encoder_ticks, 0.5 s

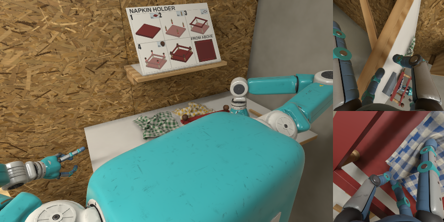R joints -45 96 45 135 103 -89 50, 217 -435 65, -16 3 -99, 96 -24 -16, 0, tips 0 -1 123, 81 0 120, 0 10 127, -80 0 120. L joints 95 66 -123 99 -139 -24 101, 534 189 34, 36 -80 -49, 86 9 50, 26, tips 0 20 123, 94 0 110, 0 -20 123, -92 0 112. Torso joints 377. Base. Camera -207 231 603, 72 -50 -49, -59 -81 -4
1534,3138,2559,3583,3217,1038,2623,0,0,-1,123,81,0,120,0,10,127,-80,0,120,3135,2796,650,3171,472,1780,3202,26,0,20,123,94,0,110,0,-20,123,-92,0,112,377,0,0,2048

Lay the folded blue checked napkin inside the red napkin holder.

1533,3136,2556,3586,3225,1035,2622,0,0,36,83,85,0,117,0,-40,57,-84,0,117,3135,2795,650,3171,472,1781,3202,26,0,20,123,97,0,107,0,-20,123,-96,0,108,377,0,0,2048
